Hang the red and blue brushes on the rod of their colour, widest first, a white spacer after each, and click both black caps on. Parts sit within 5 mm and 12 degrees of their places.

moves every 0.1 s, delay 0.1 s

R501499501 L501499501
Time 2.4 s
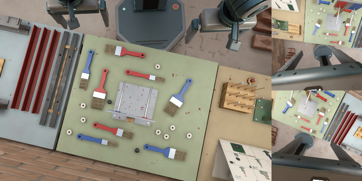C584 R458686326500600500400500497128e391634377 L557680310500600500400500497128e630629351

B503501497
B512504489
B525508479
B536511469
B544513462
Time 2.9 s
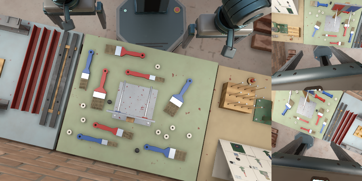C584 R455686323500600500400500501128e391634376 L554679303501600500400501501128e629629342

B549514458
B550515457
B548514458
B543512462
B535510468
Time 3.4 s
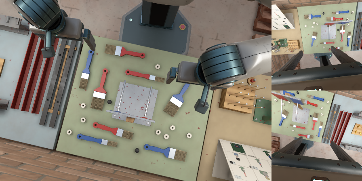C584 R446686308500600500401500517128e391634372 L540680272500600501401500517128e620629302

B525508477
B514504488
hold
hold
hold
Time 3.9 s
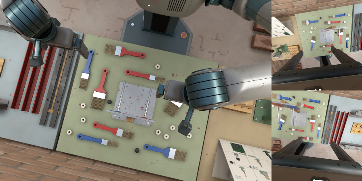C584 R441686304500600500403500523128e390634371 L533680263501600500403501523128e614628284

hold
hold
hold
hold
hold
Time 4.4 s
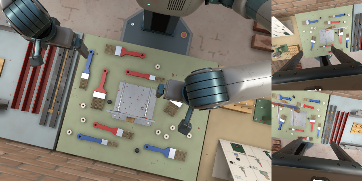C584 R441686304500600500403500523128e390634370 L533680262501600501403501523128e614629284

hold
hold
hold
hold
R501498501 L501498501
